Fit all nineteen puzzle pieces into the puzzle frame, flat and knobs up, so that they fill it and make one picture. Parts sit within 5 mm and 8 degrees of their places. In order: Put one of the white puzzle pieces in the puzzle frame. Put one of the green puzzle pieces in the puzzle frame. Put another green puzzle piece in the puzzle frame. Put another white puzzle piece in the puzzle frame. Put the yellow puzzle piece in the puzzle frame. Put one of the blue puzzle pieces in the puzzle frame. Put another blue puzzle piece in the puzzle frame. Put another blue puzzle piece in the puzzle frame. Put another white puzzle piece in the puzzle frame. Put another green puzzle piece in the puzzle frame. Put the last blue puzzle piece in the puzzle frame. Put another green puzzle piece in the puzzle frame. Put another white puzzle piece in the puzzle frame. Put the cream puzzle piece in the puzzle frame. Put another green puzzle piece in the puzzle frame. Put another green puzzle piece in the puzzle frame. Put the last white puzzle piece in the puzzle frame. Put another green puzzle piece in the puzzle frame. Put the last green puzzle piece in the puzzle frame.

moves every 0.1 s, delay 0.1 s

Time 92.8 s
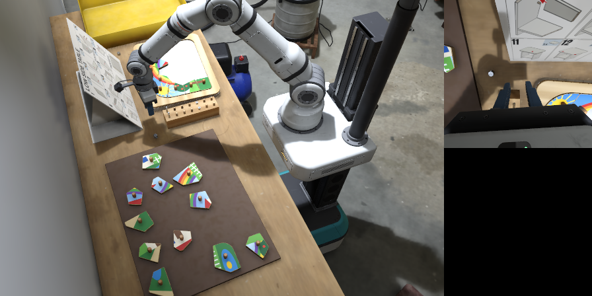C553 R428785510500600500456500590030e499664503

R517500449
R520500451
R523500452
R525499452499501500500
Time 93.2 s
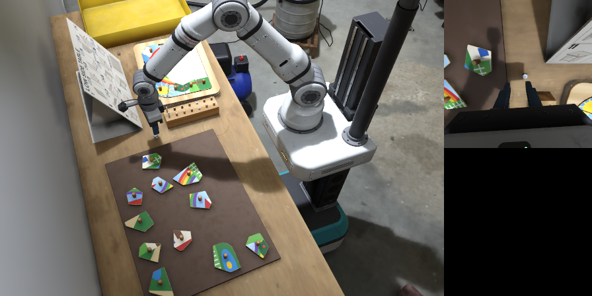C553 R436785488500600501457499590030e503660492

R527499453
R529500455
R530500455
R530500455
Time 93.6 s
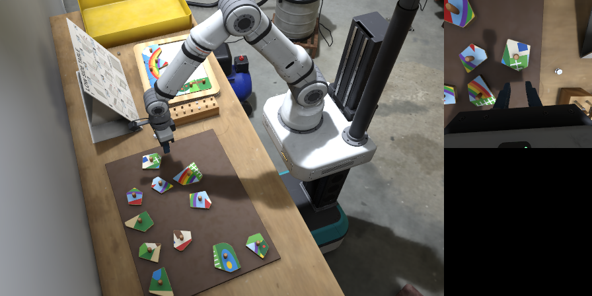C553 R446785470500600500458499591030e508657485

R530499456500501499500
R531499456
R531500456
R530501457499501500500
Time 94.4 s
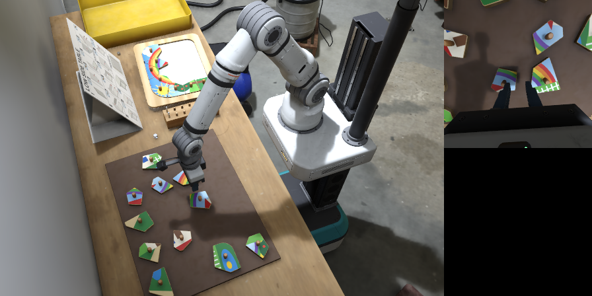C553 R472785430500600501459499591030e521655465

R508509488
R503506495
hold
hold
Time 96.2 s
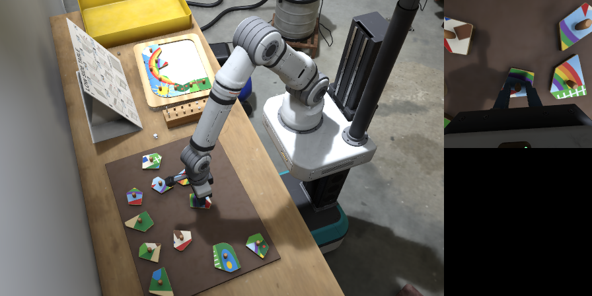C553 R476795426500600500459500591028e518660460

R500499500
hold
hold
hold
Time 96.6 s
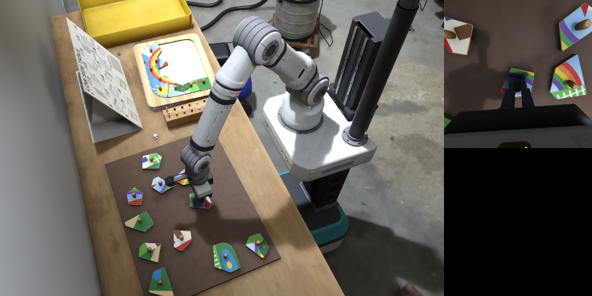C553 R476795426500600500459500591011e518660460

hold
R500496500
R500488500
R500477501500501500500
R500468504
R498462511500502500500
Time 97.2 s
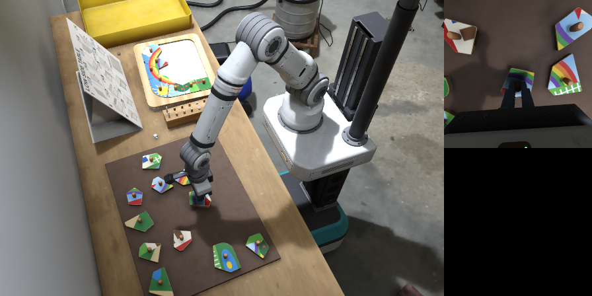C553 R476788426500600500460500592011e522655464

R496459521500503499500
R493465533500504499500
R490477545501504500500
R488489552501503500500
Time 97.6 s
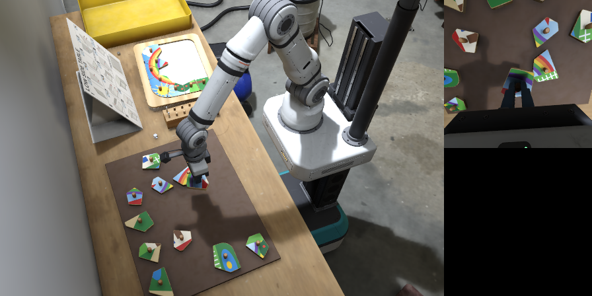C553 R473772438500600499464501593011e529648476

R487496554501503500500
R487499554501504500500
R487501554501504500500
R487501555501503501500
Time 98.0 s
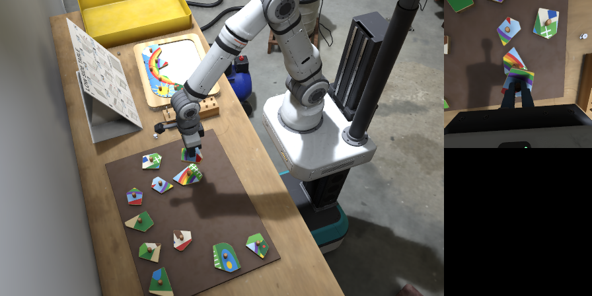C553 R468770461501600500470500595011e529646487

R487500555501503501500
R487500555500503500500
R487500555500504500500
R486501555501504500500
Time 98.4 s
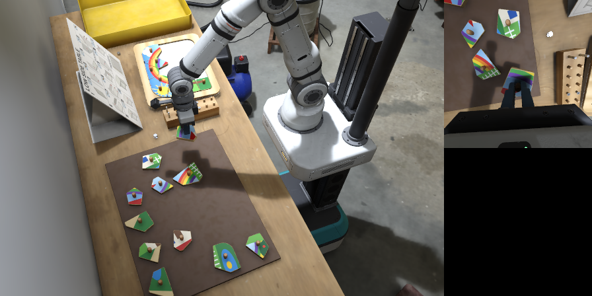C553 R464770482500600499474501596011e528645494

R486500554501503500500
R487500554501503500500
R487500555501504500500
R487501555501504500500
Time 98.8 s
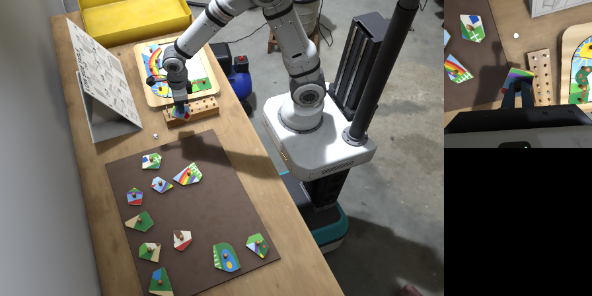C553 R458770506501600499479501598011e525646502

R486501555501503501500
R486501555501503501500
R486500555501503500500
R486500555501503500500
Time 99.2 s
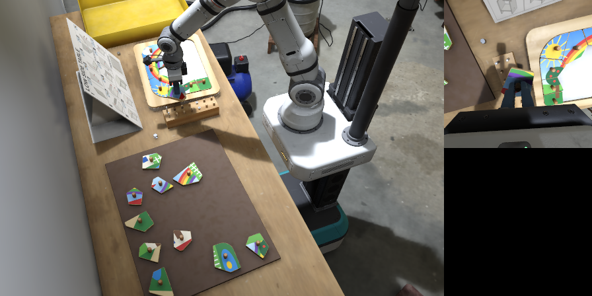C553 R452771533500600499485501599011e519651515

R486501555501504500500
R487501555501504500500
R487500555501503500500
R487500554500503500500
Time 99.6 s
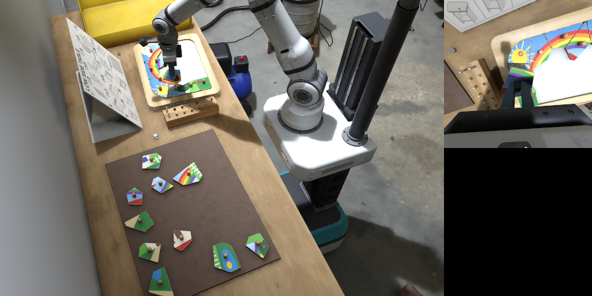C553 R447771554501600500490500599011e515655523

R487500554500504500500
R487500554501504500500
R487500554501503501500
R487503553500503501500
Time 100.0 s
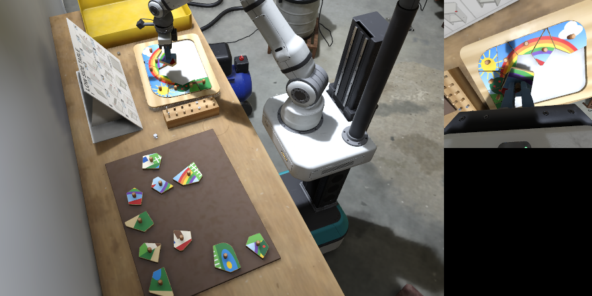C553 R441771581501600500495500600011e508666539

R488507552500504500500
R490514544501504500500
R493522532501504500500
R495524519501503501500
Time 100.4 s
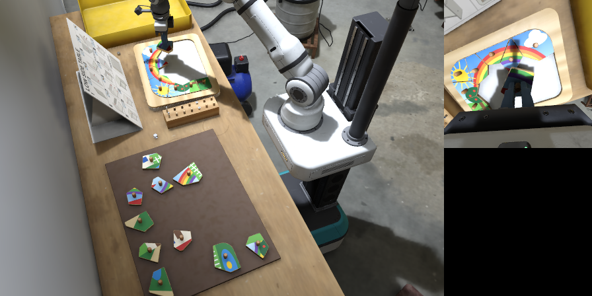C553 R437775601501600499501501600011e502678550

R497521508501502501500
R499513502
R500505500500501500500
hold
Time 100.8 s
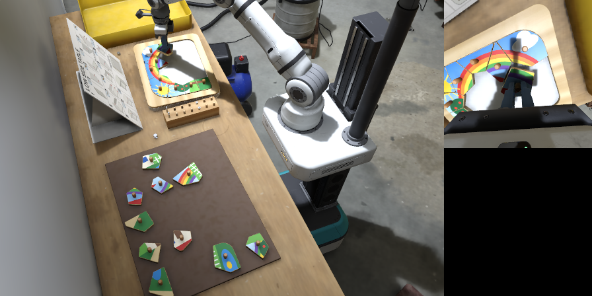C553 R436783605500600500504500600011e501682552

hold
R500505499
R501512500500501500500
R501516500
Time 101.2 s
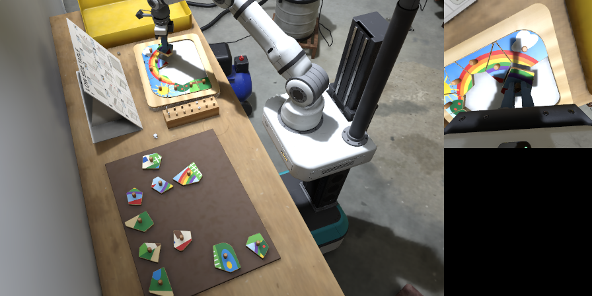C553 R436784605500600500504500600011e500682552

R500515500
R500513499
R500510499
R499509500
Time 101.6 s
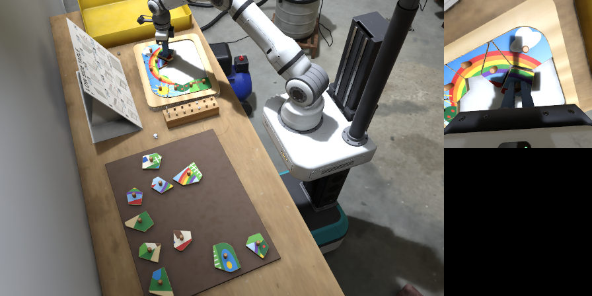C553 R436790605500600500505500600011e499685554

R498507500
R498504499
hold
hold
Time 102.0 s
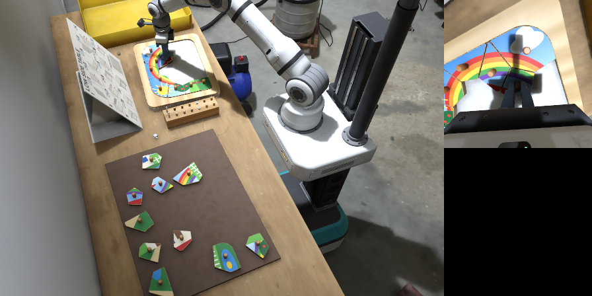C553 R436793605500600500505500600011e498687554

hold
R500501500500500500519
hold
hold
hold
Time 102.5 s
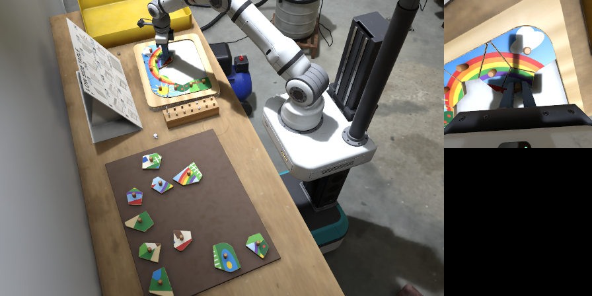C553 R436794605500600500505500600024e498687554

hold
hold
R500495500
R500488500
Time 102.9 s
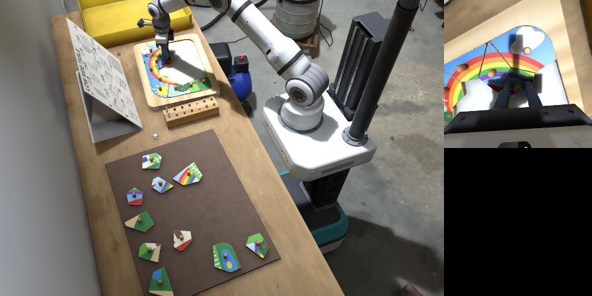C553 R436793605500600500505500600030e498687554

R498483493
R495482481
R492486468
R489491458500499500500
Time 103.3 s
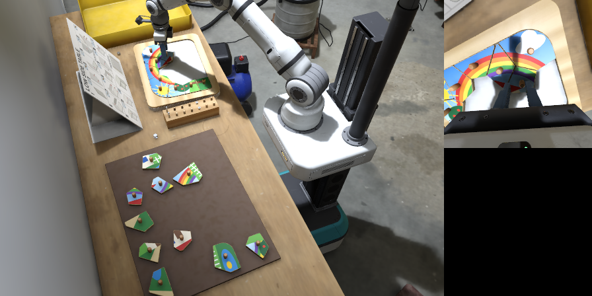C553 R434786599500600500505500600030e499681549

R487496451
R486499448499499500500
R485499447
R486500448500499500500
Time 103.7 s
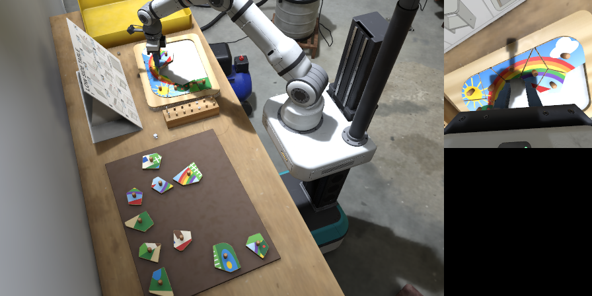C553 R429785581500600500504500600030e497677540

R486500448
R486500447500499500500
R488499447499499500500
R490499447499499500500
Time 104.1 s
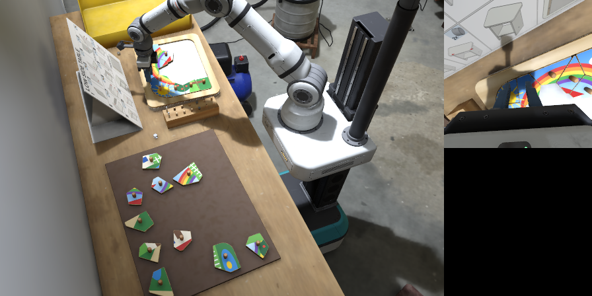C553 R421785555500600501502499600030e493673525

R494500447
R497500446500499500500
R502500446
R507499447499499500500
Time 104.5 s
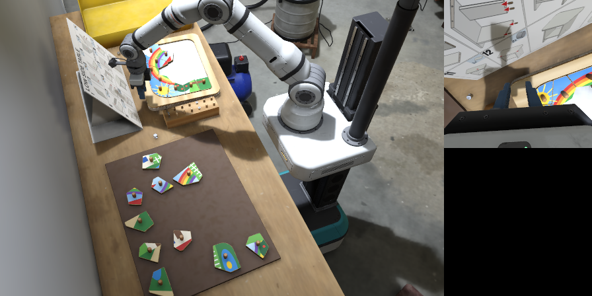C553 R419785531500600501501499600030e493671514

R512499448499499500500
R516500449
R521500450500499500500
R525500452
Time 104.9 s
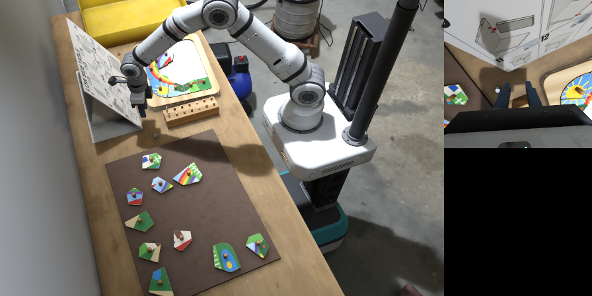C553 R424785508500600500500500600030e497665502

R528499454499499500500
R531499456
R533500457500499499500
R534500458500499499500
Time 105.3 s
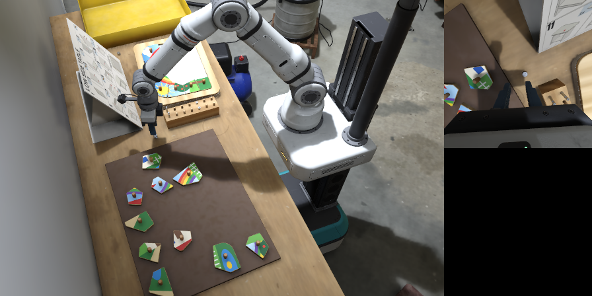C553 R437785488500600500499500600030e504660493

R534500458
R534499458499499500500
R534500458
R533500459500499500500
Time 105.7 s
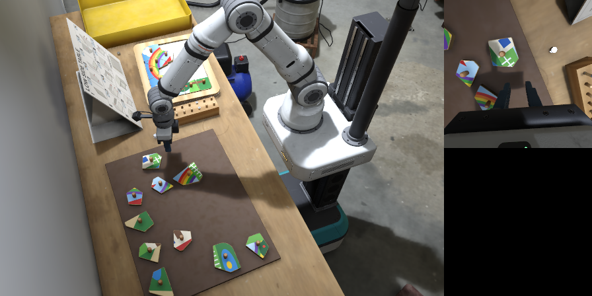C553 R451785469500600500497500600030e512655484

R530502464
R525504469499499499500
R519506477499499499500
R512509485
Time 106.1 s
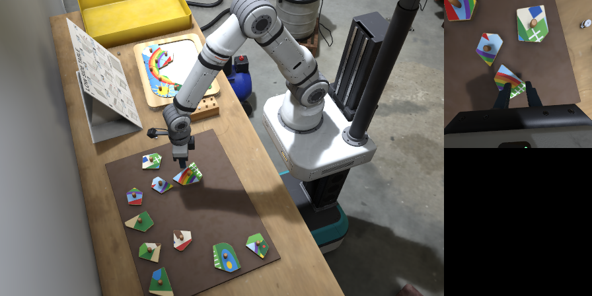C553 R462786455500600501496499600030e516654478

R507507492500499500500
hold
R500500500
R500500500
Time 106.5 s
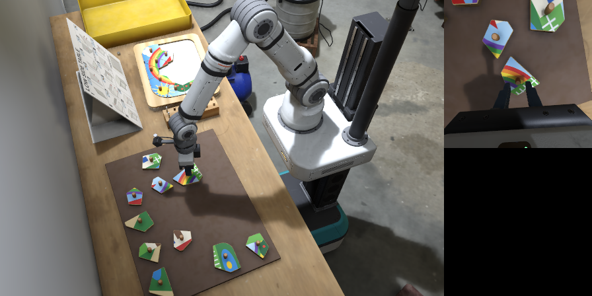C553 R466788451500600501495499600030e516655475

hold
R500504500
R499512500
R498516500
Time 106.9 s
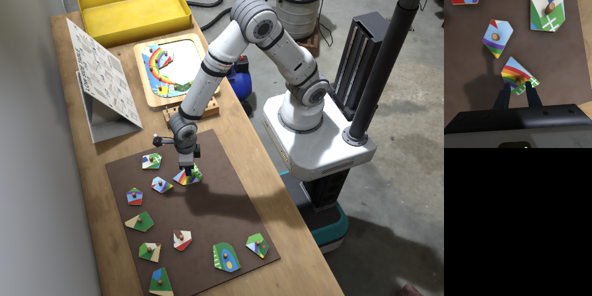C553 R466790451500600500495500600030e514656474

R499515500
R500509500
R501504500
hold
